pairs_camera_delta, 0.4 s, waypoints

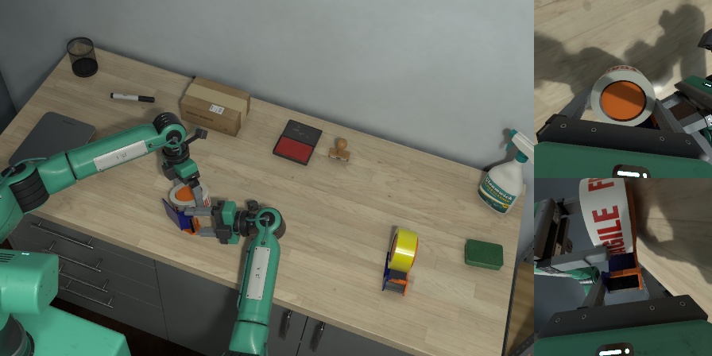R -194 113 1628, -98 -2 22, 12 79 61, 57. L -210 42 1689, 16 78 61, 59 42 -69, 103. Camera 1475, 6 -58 -81

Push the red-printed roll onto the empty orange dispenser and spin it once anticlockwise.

R: position x=-2 y=-3 z=+0 rotation rx=+0.5 ry=+0.3 rz=-0.5 grip=-10 | L: position x=-3 y=-7 z=-5 rotation rx=+0.0 ry=-0.4 rz=+0.4 grip=-10
